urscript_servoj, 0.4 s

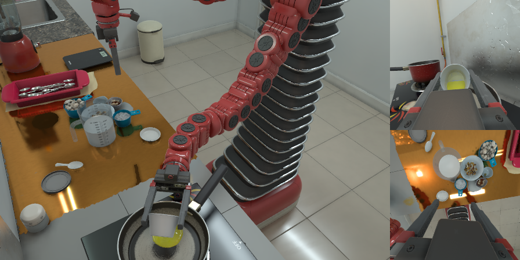R joints 36 37 -29 5 20 -40 46, 648 -66 276, 0 0 -100, -27 -96 0, 80. L joints 8 15 4 13 -86 -13 87, 774 515 220, 61 79 10, 79 -61 0, 65. Torso joints 687. Camera 907 871 799, -39 -65 -66, -85 52 0
servoj([0.6258, 0.6458, -0.5021, 0.0844, 0.3567, -0.6923, 0.8060]) # right
rq_move(0) # right
servoj([0.1439, 0.2556, 0.0650, 0.2267, -1.5012, -0.2269, 1.5222]) # left
rq_move(48) # left
set_torso([0.687])

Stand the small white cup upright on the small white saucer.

servoj([0.1084, 0.2564, 0.0884, 0.2147, -1.5749, -0.2282, 1.6333]) # left
rq_move(55) # left
